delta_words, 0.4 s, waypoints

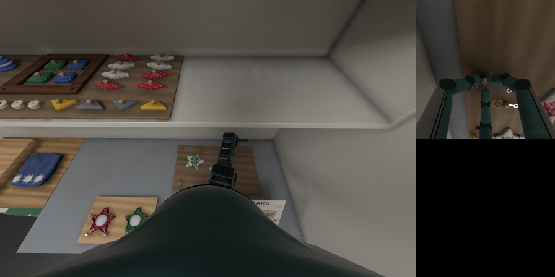R 148 845 481, 0 100 0, -48 0 -88, 24, tips 0 -20 152, 18 10 152, -18 10 152. Base. Camera 878, 0 83 56, 100 0 0

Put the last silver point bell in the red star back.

R down 9 tipaway 0t500500500i499500500m500500500 B500500500
